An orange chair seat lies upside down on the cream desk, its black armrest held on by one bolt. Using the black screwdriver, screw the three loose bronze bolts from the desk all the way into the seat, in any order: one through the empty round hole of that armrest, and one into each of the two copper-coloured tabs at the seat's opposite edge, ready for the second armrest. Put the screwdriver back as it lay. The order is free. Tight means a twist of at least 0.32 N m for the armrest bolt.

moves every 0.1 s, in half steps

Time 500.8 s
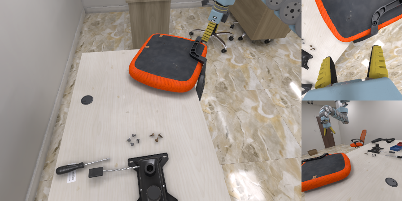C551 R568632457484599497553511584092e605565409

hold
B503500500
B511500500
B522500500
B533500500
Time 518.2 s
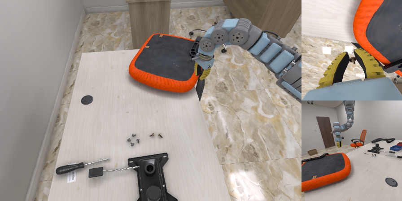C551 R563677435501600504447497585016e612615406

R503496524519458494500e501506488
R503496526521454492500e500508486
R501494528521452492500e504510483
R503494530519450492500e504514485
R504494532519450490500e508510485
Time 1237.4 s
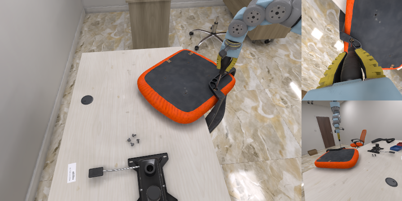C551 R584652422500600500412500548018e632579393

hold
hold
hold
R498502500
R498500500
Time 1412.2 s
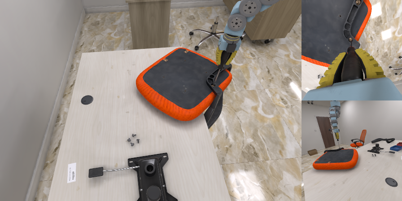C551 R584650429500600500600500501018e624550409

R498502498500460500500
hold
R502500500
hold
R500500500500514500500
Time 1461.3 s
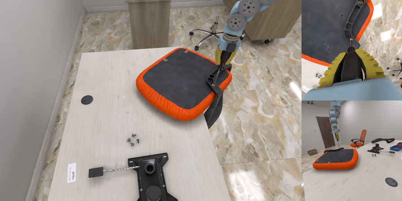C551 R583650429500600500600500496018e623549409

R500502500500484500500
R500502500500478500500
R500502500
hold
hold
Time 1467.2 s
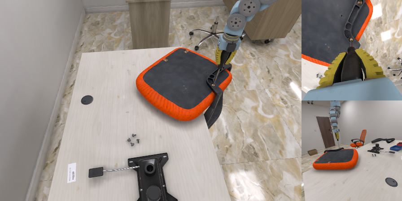C551 R583649429500600500600500497018e623549409

R500500500
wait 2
R500500500
hold
R500502500
R500504500
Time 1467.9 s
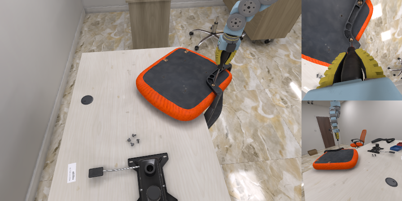C551 R583650429500600500600500497018e623549409

hold
hold
hold
R500498500
hold
R500500500
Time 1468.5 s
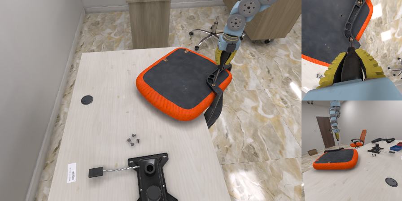C551 R583650429500600500600500497018e623549409

hold
hold
R500502500
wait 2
R500500500
hold
R500500502
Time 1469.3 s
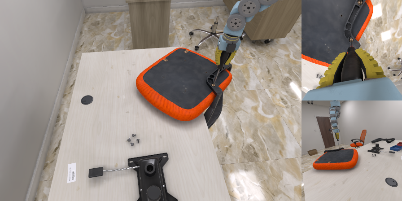C551 R583650429500600500600500497018e623550409

hold
hold
hold
hold
R500500498
hold
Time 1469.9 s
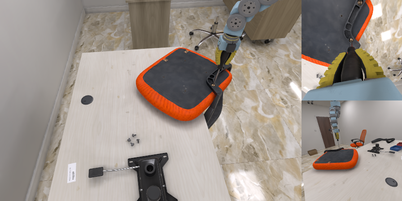C551 R583650429500600500600500497018e623549409

hold
R500500498
hold
hold
hold
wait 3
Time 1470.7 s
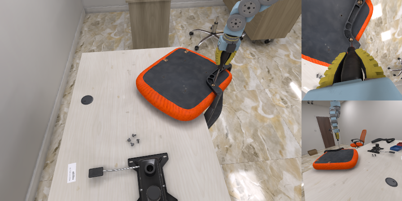C551 R583650429500600500600500497018e623549409

R500502502
hold
R502502502
hold
R502502502
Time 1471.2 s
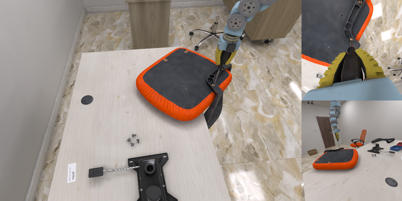C551 R583650429500600500600500497018e623549409

hold
R500502502
R500502502
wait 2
R500500500
R500498500
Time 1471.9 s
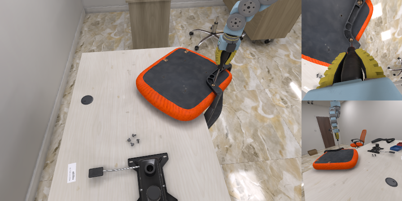C551 R583650429500600500600500497018e623550409

hold
hold
R500500500
R500502500
hold
hold
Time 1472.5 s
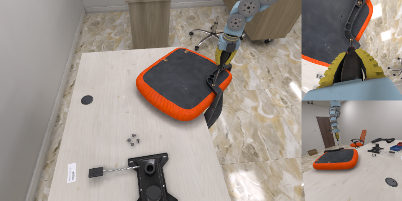C551 R583650429500600500600500497018e623550409

R500500500
R498498500
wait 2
R500500500
R500502500
hold
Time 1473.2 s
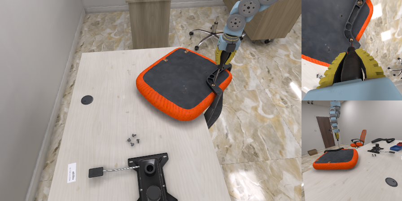C551 R583650429500600500600500497018e623550409

hold
R502500500
R502498500
hold
R500500500
hold
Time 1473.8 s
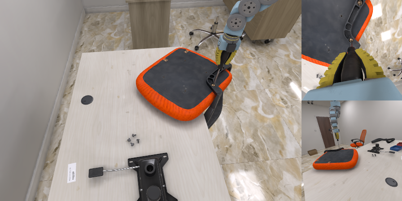C551 R583650429500600500600500497018e623549409

hold
R500500500
hold
hold
R498500500
R498498500
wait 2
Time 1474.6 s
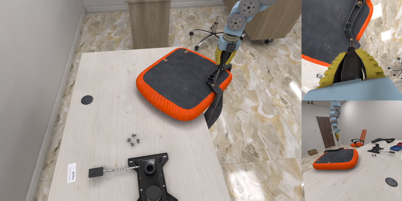C551 R583650429500600500600500497018e623549409

R498500500
R498502500
hold
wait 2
R502502502
hold
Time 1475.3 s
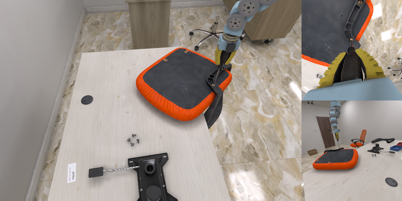C551 R583650429500600500600500497018e623550409

hold
R502502500
hold
hold
R502502500
hold
